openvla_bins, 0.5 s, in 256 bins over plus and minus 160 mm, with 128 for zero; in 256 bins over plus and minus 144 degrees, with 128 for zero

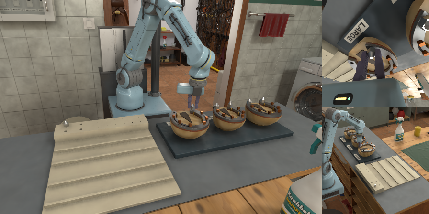R 139 -7 861, -3 89 45, 99 9 -11, 17. Base. Camera 486, 3 -90 -44

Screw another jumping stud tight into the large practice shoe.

123 130 124 126 176 152 0 128 128 128
